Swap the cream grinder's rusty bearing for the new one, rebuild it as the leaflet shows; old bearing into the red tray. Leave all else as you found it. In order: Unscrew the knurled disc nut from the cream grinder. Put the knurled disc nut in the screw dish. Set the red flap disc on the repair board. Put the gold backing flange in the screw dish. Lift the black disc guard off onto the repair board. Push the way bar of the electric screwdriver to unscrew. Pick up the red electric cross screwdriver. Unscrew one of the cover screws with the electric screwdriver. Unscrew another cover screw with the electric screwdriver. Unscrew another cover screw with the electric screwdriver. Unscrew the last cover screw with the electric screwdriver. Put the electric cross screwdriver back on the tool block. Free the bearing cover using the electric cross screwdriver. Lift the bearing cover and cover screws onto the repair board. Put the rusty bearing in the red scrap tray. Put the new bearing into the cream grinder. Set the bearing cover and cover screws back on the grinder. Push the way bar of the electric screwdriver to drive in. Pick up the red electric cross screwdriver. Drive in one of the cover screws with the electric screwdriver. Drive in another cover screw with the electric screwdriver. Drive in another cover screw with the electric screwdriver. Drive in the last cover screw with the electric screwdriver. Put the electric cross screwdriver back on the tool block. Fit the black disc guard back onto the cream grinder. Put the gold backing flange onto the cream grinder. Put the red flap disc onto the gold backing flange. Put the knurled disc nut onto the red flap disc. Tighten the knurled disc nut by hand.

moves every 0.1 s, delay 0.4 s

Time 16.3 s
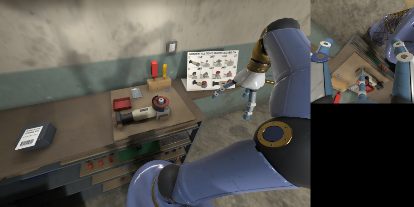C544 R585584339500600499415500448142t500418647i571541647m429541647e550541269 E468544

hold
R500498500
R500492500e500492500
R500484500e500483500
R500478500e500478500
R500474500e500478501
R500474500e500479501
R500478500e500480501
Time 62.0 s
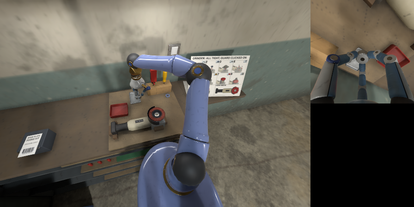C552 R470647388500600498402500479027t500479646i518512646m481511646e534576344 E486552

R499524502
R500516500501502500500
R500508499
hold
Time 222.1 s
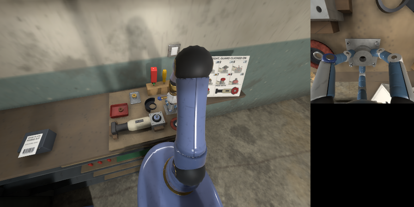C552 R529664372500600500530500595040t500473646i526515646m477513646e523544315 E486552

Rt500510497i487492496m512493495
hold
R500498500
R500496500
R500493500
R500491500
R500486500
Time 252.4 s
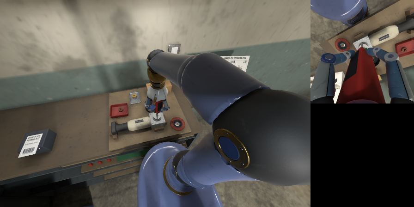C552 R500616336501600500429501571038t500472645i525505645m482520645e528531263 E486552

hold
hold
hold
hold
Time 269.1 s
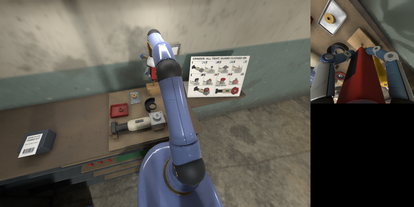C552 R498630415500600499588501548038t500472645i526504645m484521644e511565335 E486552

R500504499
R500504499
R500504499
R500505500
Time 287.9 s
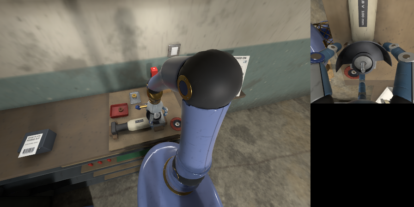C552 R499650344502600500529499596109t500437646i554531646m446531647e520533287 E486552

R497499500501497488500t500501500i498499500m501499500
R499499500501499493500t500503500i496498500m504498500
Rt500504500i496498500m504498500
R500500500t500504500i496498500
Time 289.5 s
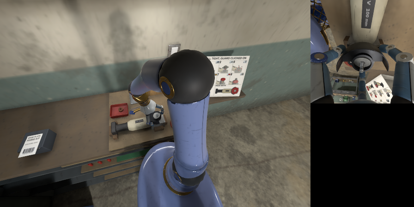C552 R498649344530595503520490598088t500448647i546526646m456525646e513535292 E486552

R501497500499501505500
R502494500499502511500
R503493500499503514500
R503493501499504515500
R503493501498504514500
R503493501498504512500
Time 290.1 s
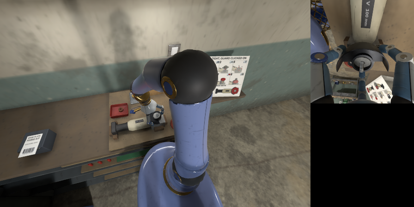C552 R498648344522597502522493597088t500448646i546526646m456525646e516534290 E486552

R502495501499502508500
hold
R500499500
hold
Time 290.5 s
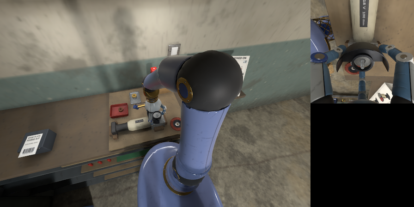C552 R499646344501600499529501596088t500448646i546526646m456525646e521533286 E486552

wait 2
R500501500
R501502500
R501503500
R500504500
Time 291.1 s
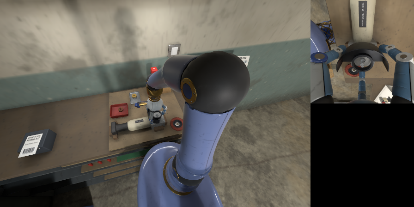C552 R499645344499600499529501596088t500448646i546526646m456525646e522532285 E486552

R500505500
R500505500
hold
hold
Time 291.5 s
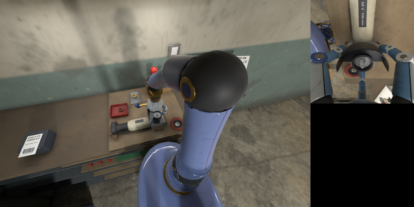C552 R499647344499600499529501596088t500448646i546526646m456525646e521533286 E486552

hold
R500503500
R500506500
R500506500
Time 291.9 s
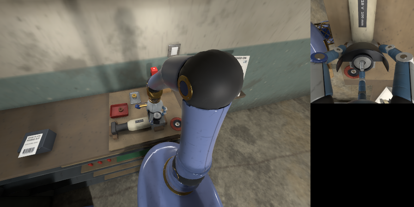C552 R499648344499600499529501596088t500448646i546526646m456525646e521533287 E486552

R501505500
hold
R501504500500500500500
hold
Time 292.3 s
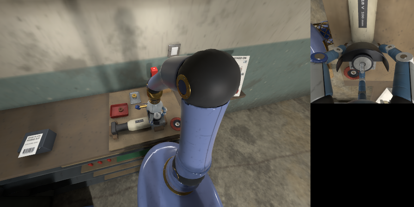C552 R499650344499600499529501596088t500448646i546526646m456525646e521533288 E486552

hold
R501502501i477489497m522489497
R501500501
R501499500
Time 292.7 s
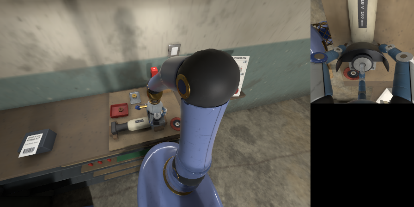C552 R499650344499600500529501596088t500448646i546526646m456525646e521533288 E486552

R501497500
hold
hold
R500499500
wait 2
R501499500
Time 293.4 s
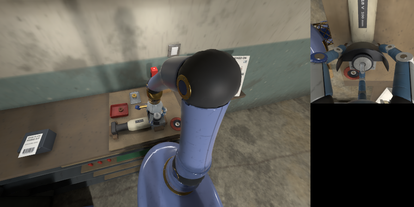C552 R499650344500600500529501596088t500448646i546526646m456525647e521533288 E486552

Rt500514499i480491498m519490497
Rt500506500i492496500m508496500
R501498501t500499500i501500500m499500500
Rt500499500m499501500
Rt500499500i501501500m499501500
Rt500499500i501501500m498501500
Rt500496500i503503500m496503500
Rt500494500i505504500m493504500
Ri503503500
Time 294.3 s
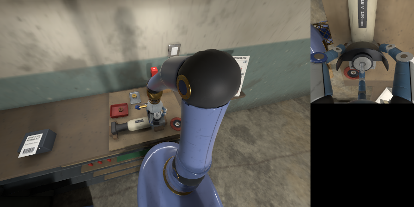C552 R499650344499600499529501596092t500445647i549527646m455526647e521533288 E486552

Rt500498500i501501500
hold
hold
R500499500
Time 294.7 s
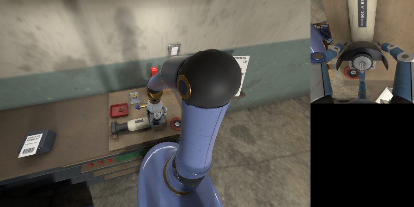C552 R499650344499600499529501596104t500440647i552530647m448530647e521533288 E486552

hold
R500499500
R500492500
R500483500t500501500i499500500m501500500
R500474499500499500500
R500469500500497500500t500503500i498499500
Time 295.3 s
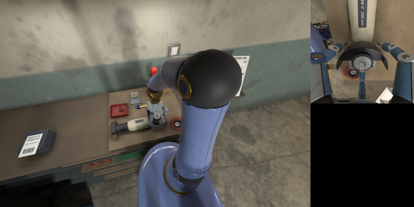C552 R499649344499600499529501596104t500440647i552530647m448530647e521533288 E486552

R497472504500491500500i497498500m502499500
R494480509500485500500t500507500i491495500m508495500
R488491517500482500500t500502500i497498500m502498500
R484500523500481500500t500502500i497498500m504498500
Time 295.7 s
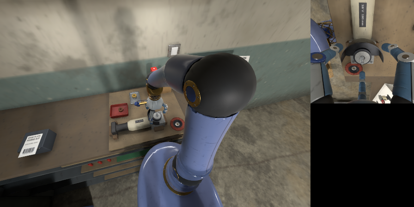C552 R499637344499600500525500597102t500442647i551530647m449530647e524532281 E486552

R482506527500481500500t500501500i499499500m502499500
R481508528500481500500t500502500i497498500m504498500
R481508528501481500500t500503500i496498500m504498500
R481508528501481500500t500504500i496498500m504498500
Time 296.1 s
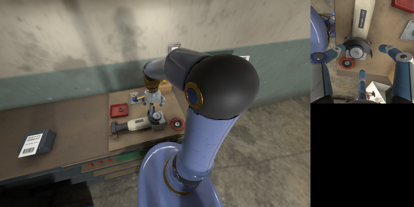C552 R494634351499600500502500600092t500445647i546527647m453527647e522532285 E486552

R481508528501481501500t500504500i496498500m504498500
R481508528501481501500t500505500i496498500m504497500
R481508527501481500500t500505500i496498500m504497500
R481507528501481500500t500505500i496498500m504497500
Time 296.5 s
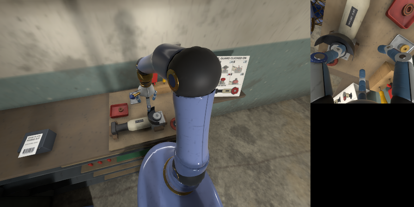C552 R486637363500600499473501596084t500448647i543525647m457525647e516537298 E486552

R481508528501481501500t500505500i496498500m504498500
R481508528501482501500t500505500i496497500m504498500
R481508528501482501500t500505500i496497500m504498500
R480508528501481501500t500503499m504498499
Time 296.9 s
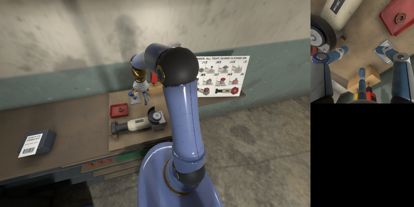C552 R477641377500600499443501582072t500455647i538522647m462522647e511543310 E486552

R481508527501481500500t500508498i490495498m510494497
R482509526501481500500t500504500i497499500m503498500
R484513523501481501500t500503501i496498501m503498501
R488517518501481501500t500503501i498499501m502499501
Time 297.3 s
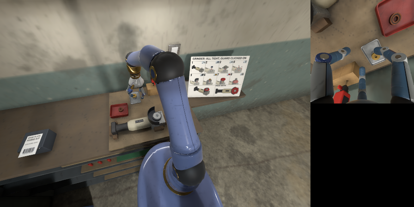C552 R469645389500600499423501563061t500461646i534519647m467519646e507553322 E486552

R492519511501484500500t500504500i497498500
R496519506502487500500t500504499i494497498m506497498
R498513502501491501500t500501500i499499500m501500500
R500505500t500503499i496498499m503498499
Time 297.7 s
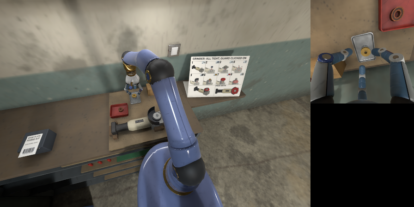C552 R463650398500600499409501542052t500465647i529517647m471517647e503564331 E486552

Rt500500501i502501501m498501501
hold
hold
hold
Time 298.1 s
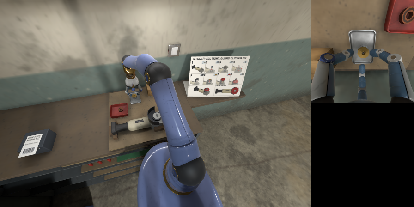C552 R462656399500600500404500529043t500470646i525514646m475515646e502567334 E486552

R499507501
R498514501
R498516501
R499513500
R500507500
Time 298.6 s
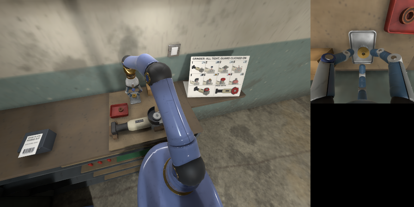C552 R462657400500600500404500529046t500469647i527516647m473516647e502568334 E486552

hold
R500500500
Rt500504500i497498500m502499500
Rt500506500i495497500m504497500
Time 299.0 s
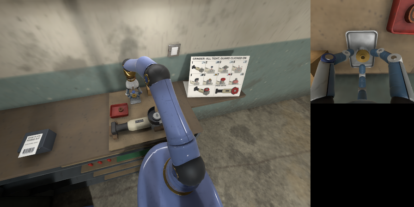C552 R461662400500600500404500529046t500469647i527516647m473516647e501570335 E486552

Rt500506500
Rt500506500i495497500m504497500
Rt500506500i495497500m504498500
Rt500503500i498499500m504498500
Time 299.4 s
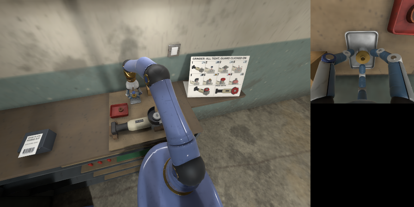C552 R461662400500600500404500529041t500472647i525514647m475515647e501570335 E486552

Rt500500499i500500499m505498500
Rt500505498i495497498m504498498
Rt500508497i490494496m507496497
Rm507496496
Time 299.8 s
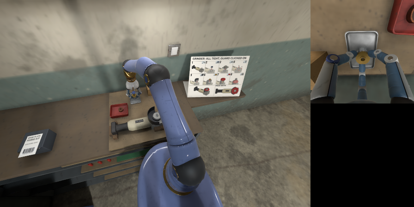C552 R461662400500600500404500529032t500477647i521512647m478512647e501570335 E486552

hold
hold
hold
R500491500m507495497
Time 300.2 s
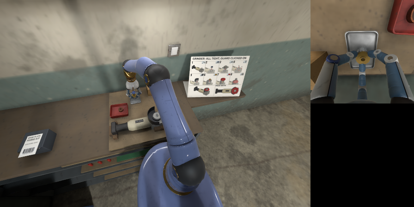C552 R461662400500600500404500529030t500479647i520512647m479512647e501570335 E486552

R502481498
R508473491
R515470482
R524474470
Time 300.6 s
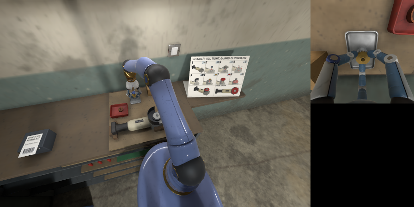C552 R461660400500600500404500529030t500478647i520512647m479512646e501569335 E486552

R532480461t500508497i490494496m509495496
R535483458t500509496i489494495m511494495
R535483458499500499500
R535484458
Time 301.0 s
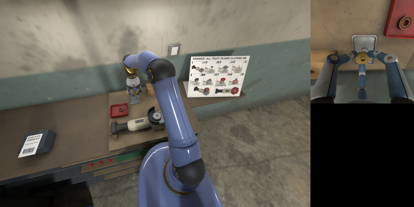C552 R467650392500600501404499529030t500478647i520512647m479512646e507557327 E486552

R535484458
R535484458i488493495
R534484458
R533485460
